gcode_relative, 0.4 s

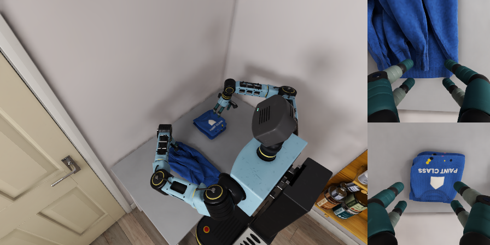R 478 -325 180, 11 1 -99, 0 100 1, 80, tips 18 -48 131, 19 48 131, -19 47 131, -19 -48 131. L 539 91 70, 0 -3 -100, 0 100 -3, 49, tips 18 33 131, 19 -33 131, -19 -33 131, -19 33 131. Base. Camera -25 480 1146, 48 -44 -76, -69 -72 -2

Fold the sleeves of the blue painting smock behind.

T1 G91 G1 X0.0 Y0.0 Z0.0 A0.0 B0.0 C0.0 S80.1
T2 G91 G1 X1.6 Y18.4 Z-5.8 A1.0 B0.0 C0.0 S49.9
